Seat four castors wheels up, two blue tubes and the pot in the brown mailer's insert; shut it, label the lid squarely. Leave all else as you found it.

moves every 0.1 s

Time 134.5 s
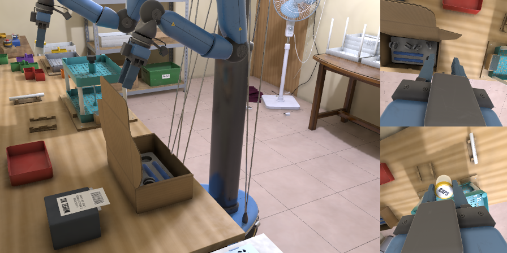C525 R352585614476597491468501595041e438562635 L451593516462591483461501592043e542571555

B491530501
B490535501
B489539500
B487542501
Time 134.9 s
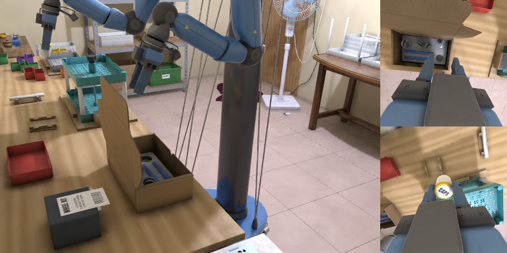C525 R363584600475597491468501595041e448562623 L463593503462591483460501592043e552571543

B486545501
B486548501
B486550500
B485551501
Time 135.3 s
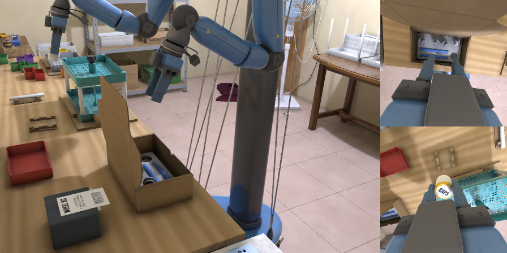C525 R378584583475596491468501595041e462562606 L477593486462591483460501592043e566571527

B485551501
B485551501
B486549501
B486547501
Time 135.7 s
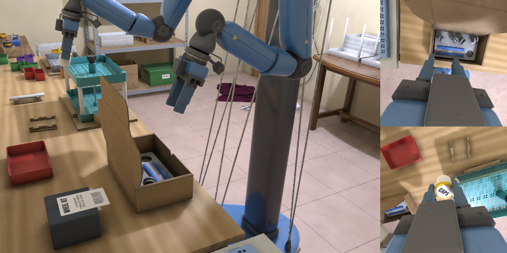C525 R393584564475596491467501594041e478562588 L493593468462591483460501592043e582571509

B487544501
B488541500
B489537500
B490533501
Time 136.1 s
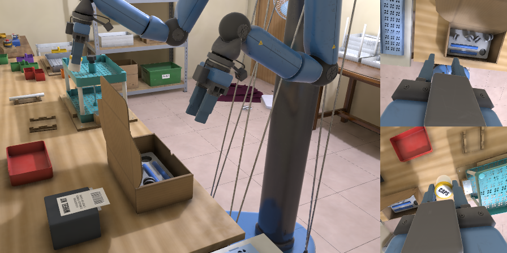C525 R406584550475596491467500594041e490562574 L506593453462591483460501592043e595571495

B492527501
B494522500
B495516500
B497510500
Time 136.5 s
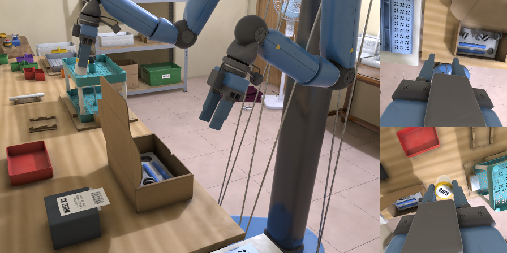C525 R413584542475596491467500594041e497562565 L513593445462591483460501591043e602571487

hold
hold
hold
hold
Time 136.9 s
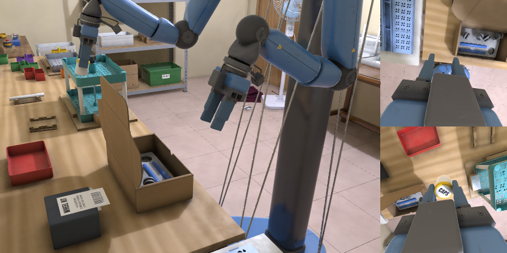C525 R413584541475596491467501594041e498562565 L513593445462591482460501591043e602571486

hold
hold
R508503494500499499500
R515509488500497497500
